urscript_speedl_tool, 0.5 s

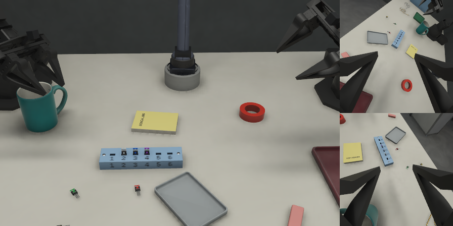R -231 381 638, 64 67 -39, -33 -22 -92, 58. L 221 317 619, -79 61 -10, -37 -34 86, 66. Camera 1333, 0 57 82, 100 0 0

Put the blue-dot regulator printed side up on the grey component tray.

speedl(in_tool([0.078, -0.033, 0.155, 0.87, 0.04, -1.07]), a=5) # right
rq_move(95) # right
speedl(in_tool([0.000, 0.000, 0.000, 0.00, 0.00, 0.00]), a=5) # left
rq_move(0) # left
